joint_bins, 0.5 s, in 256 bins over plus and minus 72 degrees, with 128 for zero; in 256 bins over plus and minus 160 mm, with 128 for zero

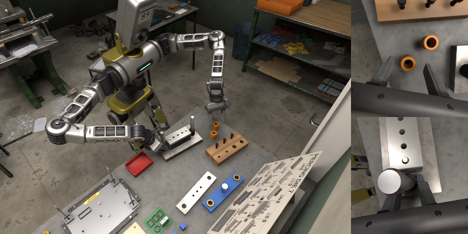R joints 101 75 -115 124 -77 49 -35, 373 -201 55, 14 51 -85, 97 -26 0, 29. L joints 101 30 -108 95 -89 63 30, 503 81 68, 21 -15 -97, -57 -82 0, 56. Torso joints 387. Base. Camera 836 -658 935, -44 53 -73, 79 61 -3

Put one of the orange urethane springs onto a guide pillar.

129 128 129 129 129 130 128 100 128 128 128 128 128 128 128 130 128 128 128 128
